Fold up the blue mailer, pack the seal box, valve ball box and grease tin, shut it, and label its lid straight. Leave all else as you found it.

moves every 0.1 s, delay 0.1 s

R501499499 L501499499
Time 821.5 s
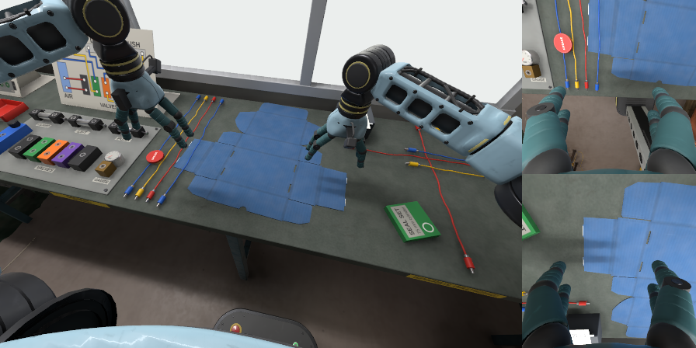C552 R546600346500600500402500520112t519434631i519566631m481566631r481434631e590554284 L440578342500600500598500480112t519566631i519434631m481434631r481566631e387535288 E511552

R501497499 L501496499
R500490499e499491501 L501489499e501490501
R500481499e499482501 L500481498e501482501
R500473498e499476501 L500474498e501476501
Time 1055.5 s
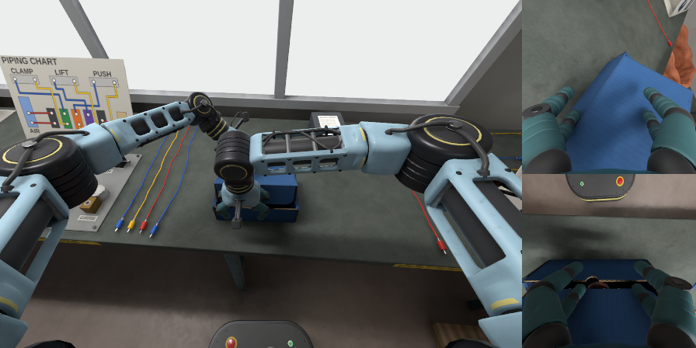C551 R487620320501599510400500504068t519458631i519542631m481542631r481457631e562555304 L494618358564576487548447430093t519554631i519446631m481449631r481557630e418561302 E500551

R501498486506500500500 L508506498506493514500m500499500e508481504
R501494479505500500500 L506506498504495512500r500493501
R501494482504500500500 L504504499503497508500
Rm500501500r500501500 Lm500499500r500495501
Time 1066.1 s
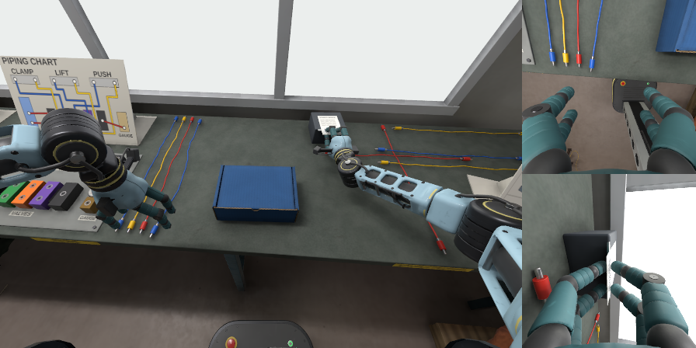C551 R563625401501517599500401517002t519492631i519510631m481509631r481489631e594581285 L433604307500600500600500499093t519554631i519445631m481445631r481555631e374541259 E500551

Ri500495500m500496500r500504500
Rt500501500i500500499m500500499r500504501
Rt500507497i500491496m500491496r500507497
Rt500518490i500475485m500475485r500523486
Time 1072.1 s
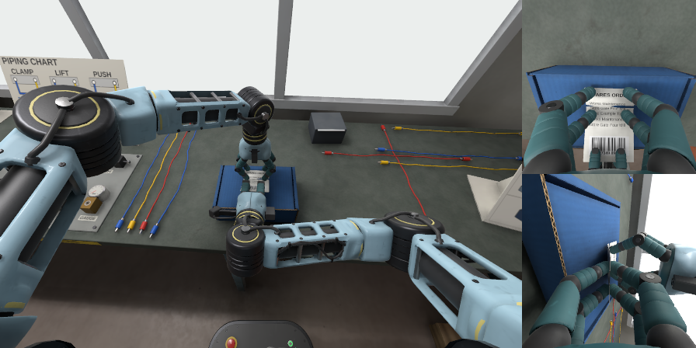C551 R493617333505547588502412547000t519496630i519506630m481505630r481495630e567595288 L494621352500600500600500497035t519526631i519474631m481474630r481526631e437545305 E500551

hold
R500498502498500500500t500520488i500468477m500468476r500530478 L499509499r500501501
R500496504495500500500t500507497i500488494m500488494r500511494 L499510498
R500495506494500501500t500499500i500501500m500501500r500499500 Lm500500502r500502501
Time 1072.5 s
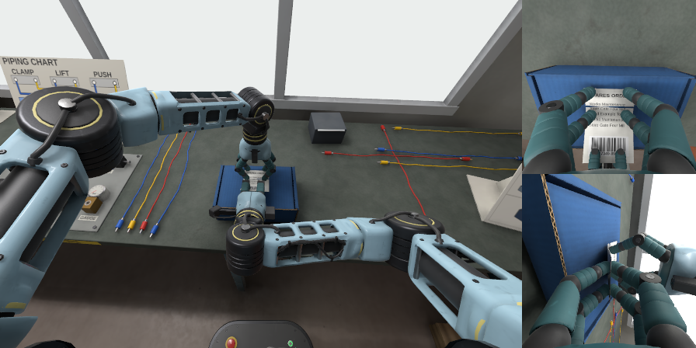C551 R493617333505548588502412548000t519496630i519506630m481505630r481495630e567595289 L494621352500600499600500497035t519526631i519474631m481474630r481525631e438545306 E500551

R500496507493500501500t500497500i500503500m500503500r500497500 Li500499500
R500497507490500501500t500495500i500505500m500505500r500495500
R500498506487500500500t500482499i500517499m500517499r500482500
R500498505484500500500t500480499m500517500r500480500
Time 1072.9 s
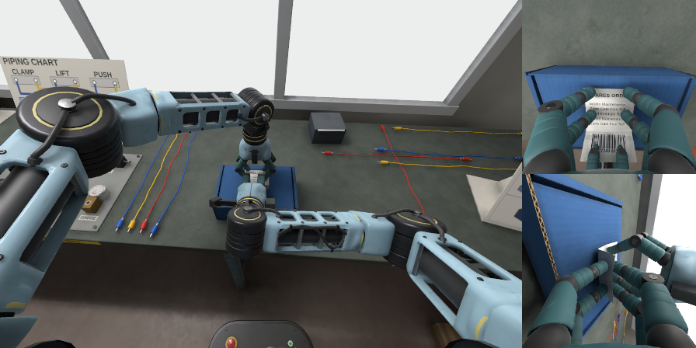C551 R493616336504557582503418557004t519490631i519510631m481510631r481490630e567594290 L494621352500600500600500497035t519526631i519474631m481474631r481525631e438546306 E500551

R500499504484500501500t500482499i500511500m500512500r500481499 L499509499r500502501
R500501501485500501500t500488499r500485499e498496503 Lt500501501i500499501
R500502498487500501500t500495500i500499500m500498500r500496500
R500502496489500500500t500512498i500485495m500483495r500518496
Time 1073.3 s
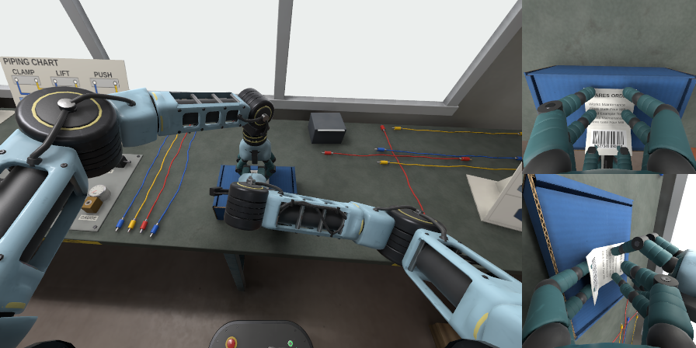C551 R493616337504571571503429571038t519470630i519524631m481524631r481471630e565594291 L494621353500600501600500497035t519526631i519474631m481474631r481526631e437546306 E500551

R500501493489500500500t500525494i500469487m500468486r500537488
R500500492490500501500t500533487i500460475m500459474r500546475 Li500498501r500502500
R499498490491500501500t500521491i500474484m500475484r500532482
R499496490492499501500t500513496i500490497m500487494r500523489
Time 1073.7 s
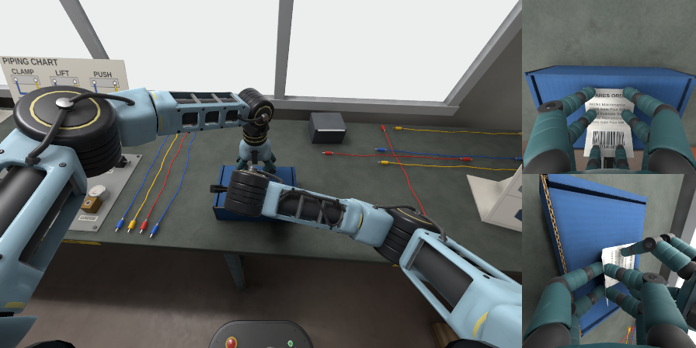C551 R494618335504580560504440580000t519487627i519500622m481501623r481489627e564594290 L494621352500600500600500497035t519526631i519474631m481474631r481526631e437545305 E500551

R499495489492499501500t500506499i500498501m500495500r500514495 Lt500501501
R499495487t500500501i500503503m500501502r500506498 Lt500502501
R499496485t500497501i500505503m500503502r500502499
Rt500496501i500508504m500506503r500500499 Lr500501500
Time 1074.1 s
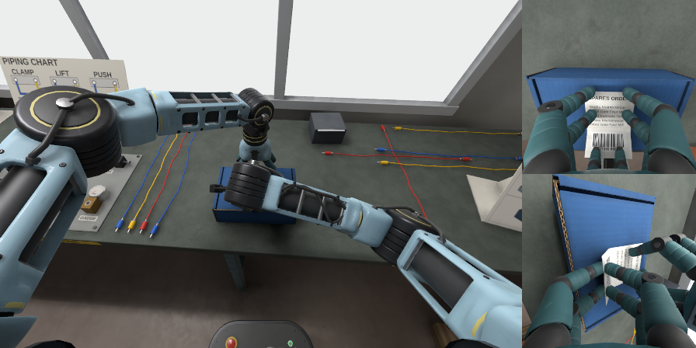C551 R493618331503585552504448585000t519489628i519502625m481503626r481490629e563594290 L494621352500600500600500497036t518526631i519474631m481474631r481527631e437545305 E500551

R499497493t500495501i500509504m500507503r500498500
Rt500495501i500508503m500507503r500496501 Lm500499500r500499500
Rt500495501i500506502m500506502r500495502
Rt500496501i500504501r500495501 Lt501502501m500498500
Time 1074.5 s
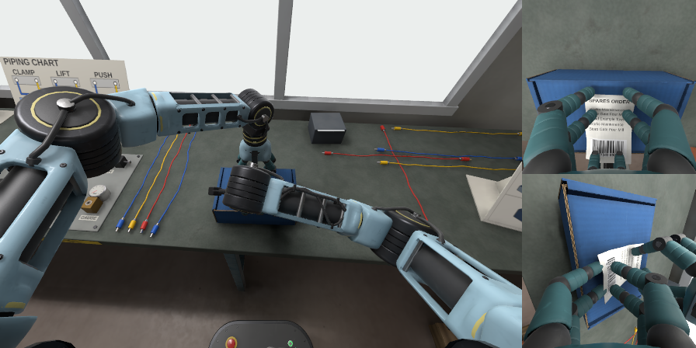C551 R493618330502585552504448585010t519485629i519511629m481510629r481488629e563595290 L494621352500600501600500497036t518526631i519473631m481475631r481527631e437546306 E500551

R500500499499500500500t500497501i500504501m500504501r500496501
R500500497497500500500m500503501r500496501 Li500500501
R500501496495500500500
R500501496495500500500m500502501 Lm500498501
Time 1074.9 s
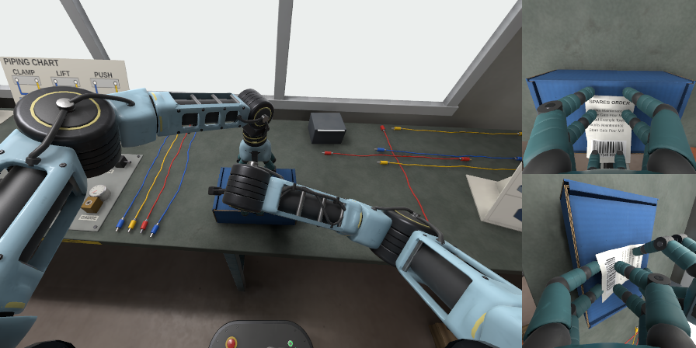C551 R493618330502586551504449586017t519482630i519515630m481513630r481485630e563595290 L495621352500600501600500497036t518526631i519473631m481474631r481527631e437545306 E500551

Rt500495501i500508501m500509501r500491501 Lr500499500
Rt500495501i500509501m500510501r500490501
Rr500489501
Rt500498500r500491500
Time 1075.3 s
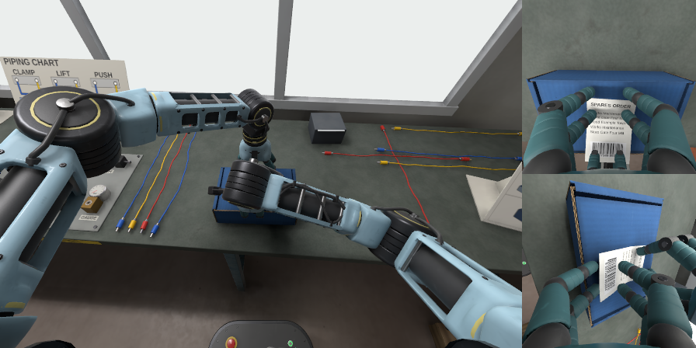C551 R493618329502588547504453588028t519477631i519521631m481521631r481479631e563595290 L494621353500600501600500497036t518526631i519474631m481474631r481526631e437545306 E500551

Rr500496500
Rr500501500 Lt501502500
Rr500503500 Lm500498500
R500501499499500500500 L499510500
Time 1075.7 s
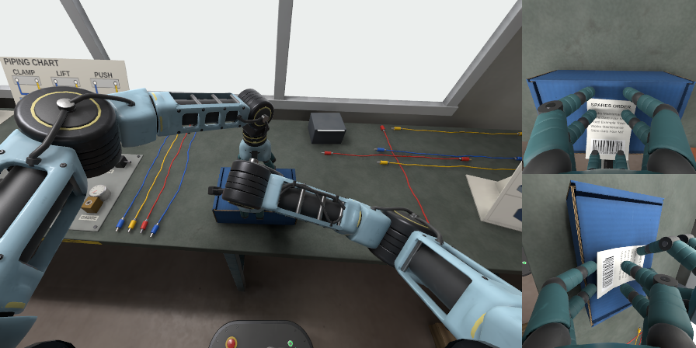C551 R493618329502588547504453588032t519476631i519524631m481524631r481473631e562595290 L494621353500600501600500497036t518526631i519474631m481474631r481526631e437546306 E500551

R500501497496500500500 L499511500499500500500
R500502495494500500500 Lr500501500
R500502495493500500500
R500502496495500500500 L499511500i500500501
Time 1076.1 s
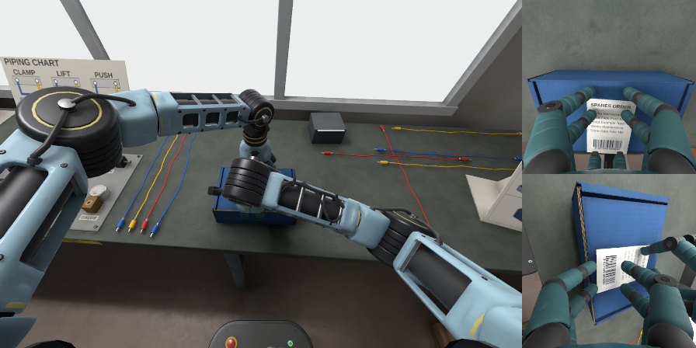C551 R493618327502590544504456590032t519476631i519524631m481524631r481476631e562595290 L494622353500600502600500497037t519527631i519473631m481474631r481526631e437546306 E500551

R500501498497500500500
R500501500 Lm500498501
Lt500501501
hold
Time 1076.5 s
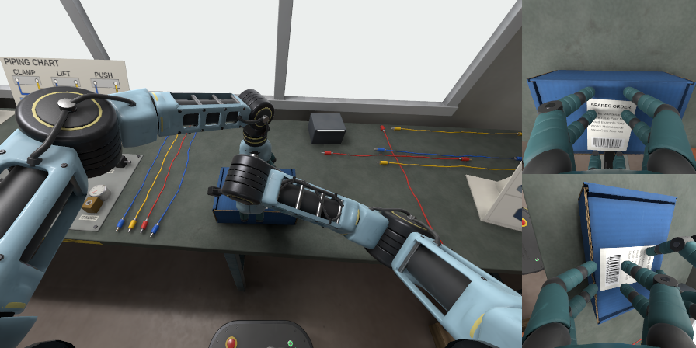C551 R493619326502592540504460592032t519476631i519524631m481524631r481476631e561596290 L494622353500600502600500497037t519527631i519474631m481474631r481526631e437546306 E500551

Lr500501501
hold
Lm500498501
R500501503
Li500501501
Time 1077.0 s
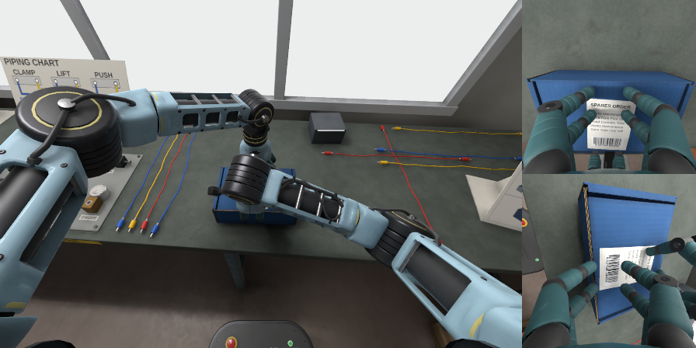C551 R493619326502592539504460592032t519476631i519524631m481524631r481476631e561596290 L495622353500600502600500497037t519526631i519473631m481474631r481526631e437546306 E500551

hold
Lr500502501
hold
Lt499501501
hold
R503493497502500500500
R508485492504501500500e509493506 L499510500
R523482489e526483510 L499503500
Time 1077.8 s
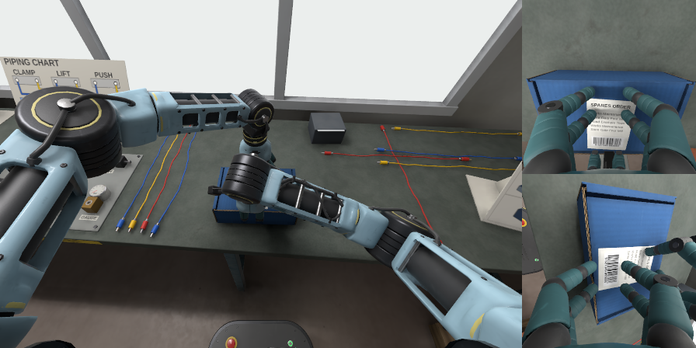C551 R493618326502592540504460591032t519476631i519524631m481524631r481476631e561596290 L495621353500600502600500497037t519526631i519473631m481474631r481526631e437546306 E500551

R538485489499500500500e543475510 L499494498i500501501
R550487490496500500500e555468506 L500492488r500502500
R554486488494500500500e560463500 L501493477499501500500m500500499r500500499
R556486487493500500500e562458493 L501502477t500499499i500500499m500501499
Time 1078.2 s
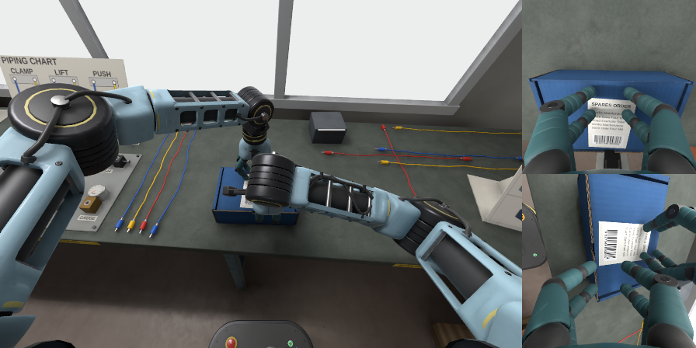C551 R505612321502591541504459591032t519476631i519524631m481524631r481476631e575588291 L494620351500600500600500497037t518527632i519474632m481472632r481527632e436544304 E500551

R556487488493500499500e561460485 L499511486
R557489492493500499500e556469475 L499512495t501499499i500499499m500501500r500499500
R557490494492500500500e551477467 L499506499
R557491496492500500500 L499500499
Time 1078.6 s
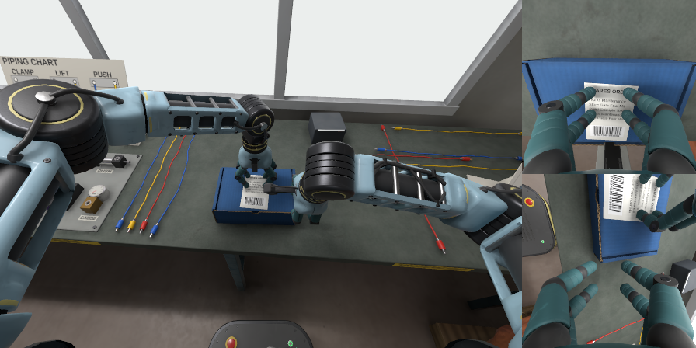C551 R525607318502594535504465594032t519476631i519524631m481524631r481476631e597574287 L494621346500600501600500496036t518526631i519474631m481473631r481527631e433543305 E500551

R557492497492500500500 L499493498
R557491498492500500500 L498491484
R555491497492500499500 L498494468
R539493496 L498504469
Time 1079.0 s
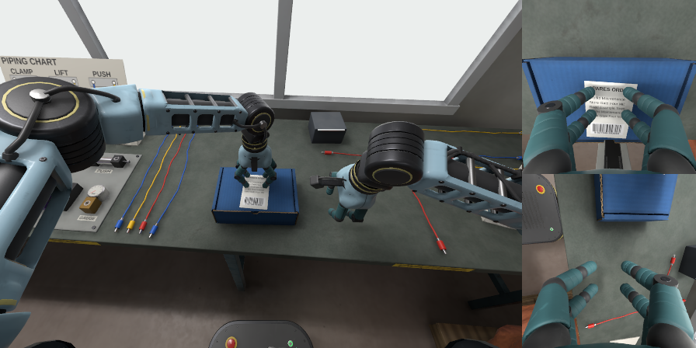C551 R546604316501597526504474597032t519476631i519524631m481524631r481476631e613567271 L494620344500600500600500496036t519526631i519473631m481474631r481526631e432542304 E500551

L498512482e499499500
L498512495e503503501
hold
L499499500
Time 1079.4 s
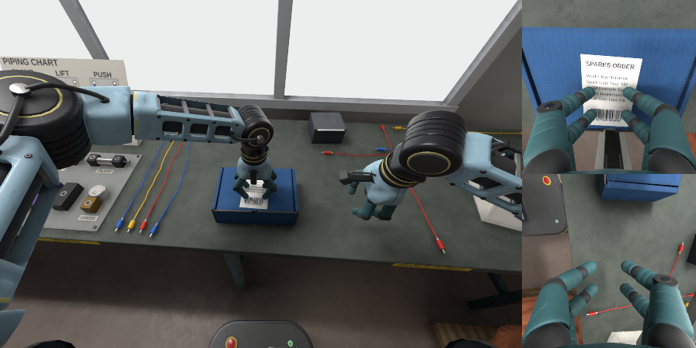C551 R556603316501598521504479598032t519476631i519524631m481524631r481476631e618563264 L494622337500600501600500496036t519526631i519474631m481474631r481526631e430540304 E500551

L499492499
L499490490i500500501
L498493479
L498504479
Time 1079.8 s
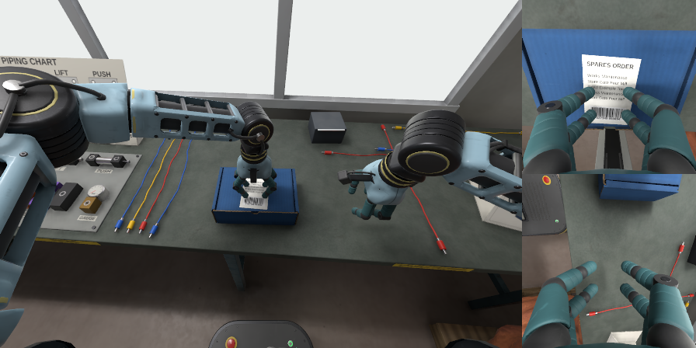C551 R556603315501598521504479598032t519476631i519524631m481524631r481476631e618563263 L494620335500600500600500496037t519526631i519473631m481474631r481526631e429538303 E500551

L498513488
L499514496
hold
R500500500
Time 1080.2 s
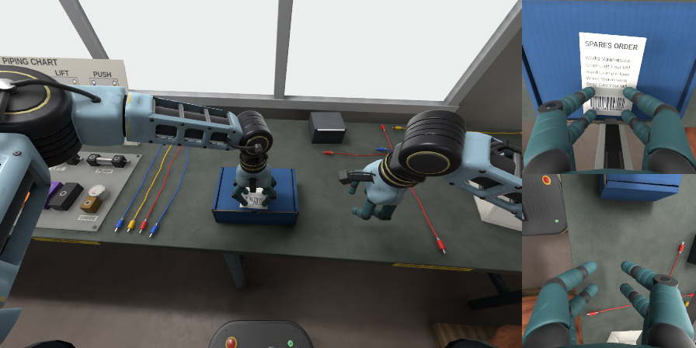C551 R556602316502598521504479598032t519476631i519524631m481524631r481476631e618563264 L494622331500600501600500496036t519526631i519474631m481474631r481526631e428538304 E500551

L499506500
Lt499501501
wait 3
Li500501501
R498499500
hold
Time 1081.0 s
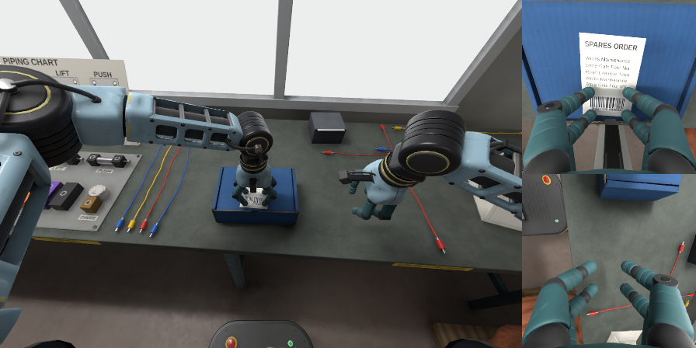C551 R556602316502598521504479598032t519476631i519524631m481524631r481476631e618563264 L494622331500600501600500497036t519526631i519473631m481474631r481526631e428538304 E500551

hold
hold
Rt500495500i500504500m500504500r500496500 L499489500t500507501i500496501m500495500r500505500
Rt500484500i500516500m500516500r500484500 L497474499t500521500i500482500m500483500r500517500
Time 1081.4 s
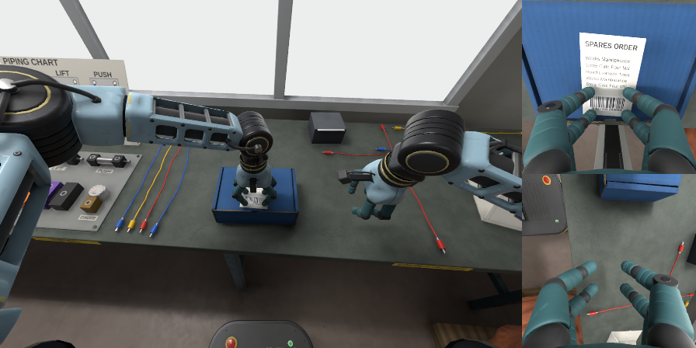C551 R555602316502598521504479598032t519476631i519524631m481524631r481476631e618563265 L494622331500600501600500497036t518526631i519474631m481474631r481526631e428538304 E500551

Rt500473500i500528500m500528500r500472500 L488465496t500529499i500472499m500474500r500526500
L476467491t500520499i500478499
L460476487t500508499
L448484485i500496500e454488480
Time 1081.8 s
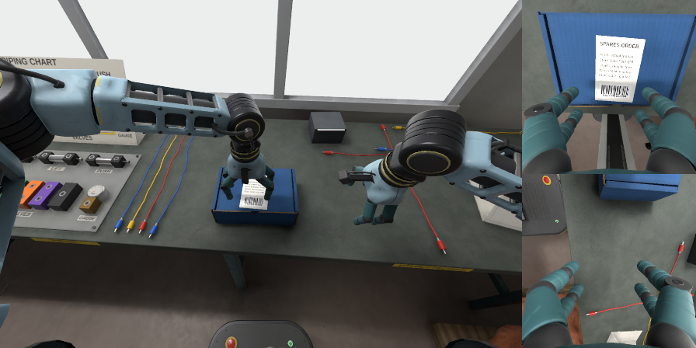C551 R555602315501598521504479598082t518450632i519548632m481549632r481451632e618563264 L488610329500600501600500496087t518553631i519450631m481451632r481549631e422533301 E500551

L441490484499499501500e449491475
R499500499t500499500 L439491483e448494470
L439491482499499501500
L440490482499499501500
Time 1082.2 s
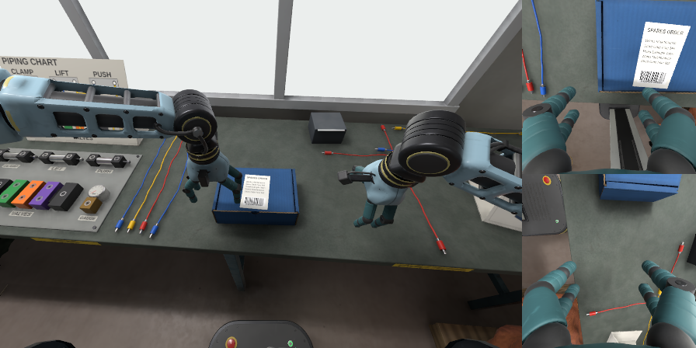C551 R556603315501598521504479598088t518448631i519552631m481552631r481448631e618563263 L468607324501600501600499497089t518552631i519447631m481447631r481552631e404530292 E500551

L440491482
L440491482499499501500
L439491482
L443492483499499501500
